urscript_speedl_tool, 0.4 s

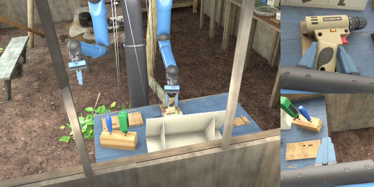R -384 739 1228, 16 72 -68, -97 0 -23, 0. L 128 968 1277, -9 68 -72, -99 0 12, 48. Base. Camera 1854, -4 56 83, 100 7 0

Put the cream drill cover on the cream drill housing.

speedl(in_tool([0.000, 0.000, 0.000, 0.00, 0.00, 0.00]), a=5) # right
rq_move(255) # right
speedl(in_tool([-0.003, 0.002, 0.006, 0.00, 0.00, 0.00]), a=5) # left
rq_move(152) # left
set_base([0.000, 0.000, 0.000])
